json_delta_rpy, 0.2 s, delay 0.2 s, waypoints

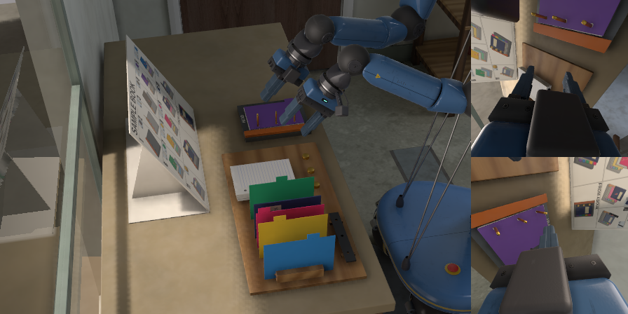R 637 -19 102, 64 5 -77, 77 0 64, 0. L 584 102 86, 62 -3 -78, -78 0 -62, 60. Base. Camera 877 1413 1109, -8 -76 -64, -99 14 -5

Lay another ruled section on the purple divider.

{"right": {"position": {"x": 21.0, "y": 75.2, "z": -6.7}, "rotation": {"roll": 0.1, "pitch": -0.1, "yaw": 0.4}}, "left": {"position": {"x": 47.0, "y": 84.3, "z": -0.1}, "rotation": {"roll": -0.2, "pitch": 19.5, "yaw": 0.3}}, "base": {"forward": -0.3, "left": 0.0, "turn_left": 0.0}}
